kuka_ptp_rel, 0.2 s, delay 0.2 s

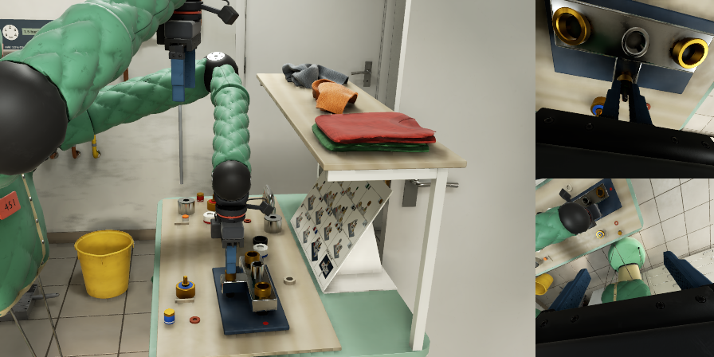R joints 127 40 -83 113 129 -105 80, 538 -97 1376, 0 0 -100, 0 -100 0, 110. L joints 108 33 -112 122 96 -73 95, 614 39 940, 0 0 -100, 17 -98 0, 14. Torso joints 619. Camera 712 -1147 1593, -2 94 -35, 100 3 3

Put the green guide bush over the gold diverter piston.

L: PTP_REL {A1 -0.03, A2 0.03, A3 0.02, A4 -0.09, A5 0.02, A6 -0.04, A7 -0.36}
L: GRIP(25.0)
